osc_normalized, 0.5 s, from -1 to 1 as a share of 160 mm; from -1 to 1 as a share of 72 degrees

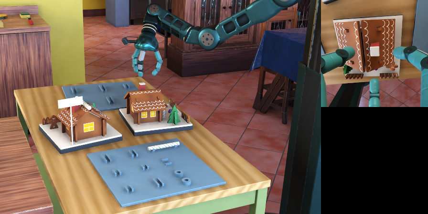R 541 -272 214, 10 6 -99, -47 -88 -10, 70, tips 0 -44 153, 37 22 153, -37 21 153. Base. Camera 920 1559 783, -22 -91 -36, -97 23 2

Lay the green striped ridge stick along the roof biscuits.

[0.026, -0.011, 0.089, -0.004, -0.026, -0.025, -0.84, 0.000, -0.172, 0.002, 0.153, 0.090, 0.000, -0.151, 0.086, 0.000, 0.000, 0.000, 0.000]
